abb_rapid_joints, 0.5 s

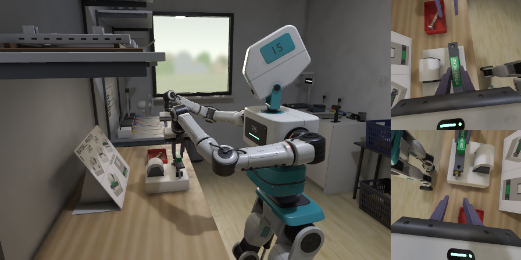R joints 73 66 -46 86 -78 109 -62, 455 -371 152, 2 38 -93, 100 -6 0, 46. L joints 83 -2 -62 74 -96 90 -18, 460 -157 148, -2 -45 -89, -100 2 1, 25. Torso joints 359. Base. Camera 629 961 580, -22 -94 -26, -97 23 -1
T_ROB_R: MoveAbsJ [72.8,66.0,-45.8,86.4,-77.6,109.0,-62.3], vmax, fine, tool0;
T_ROB_R: g_MoveTo 45.5;
T_ROB_L: MoveAbsJ [83.3,-2.0,-61.8,74.3,-96.0,89.7,-17.8], vmax, fine, tool0;
T_ROB_L: g_MoveTo 25.2;
Set_torso [359.1];
Set_base [0.0,0.0,0.0];

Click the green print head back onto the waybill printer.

T_ROB_R: MoveAbsJ [72.8,66.0,-45.8,86.4,-77.5,109.0,-62.3], vmax, fine, tool0;
T_ROB_L: MoveAbsJ [83.0,-4.6,-62.8,71.6,-96.7,88.1,-20.2], vmax, fine, tool0;
T_ROB_L: g_MoveTo 0.2;
Set_base [-0.2,0.0,0.0];
